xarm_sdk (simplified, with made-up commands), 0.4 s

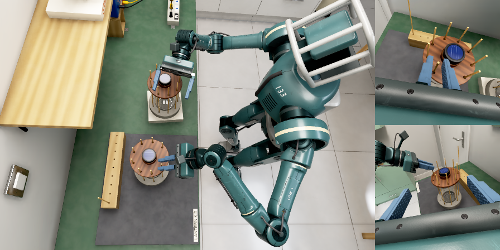R 512 72 1206, 20 94 -28, 98 -21 0, 110. L 525 318 1115, 80 3 -60, 5 -100 0, 19. Base. Camera 499 523 1972, -6 -39 -92, -100 -4 9
right.set_servo_cartesian([511.7, 71.8, 1206.1, -179.9, -73.5, 78.1])
right.set_gripper_position(850)
left.set_servo_cartesian([524.5, 317.8, 1114.5, 179.8, -53.0, 2.7])
left.set_gripper_position(143)
base.move(0.0, 0.0, 0.0)

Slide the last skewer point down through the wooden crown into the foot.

right.set_servo_cartesian([511.9, 72.0, 1206.2, -180.0, -73.6, 78.1])
left.set_servo_cartesian([565.8, 344.4, 1143.7, 179.9, -53.3, 4.1])
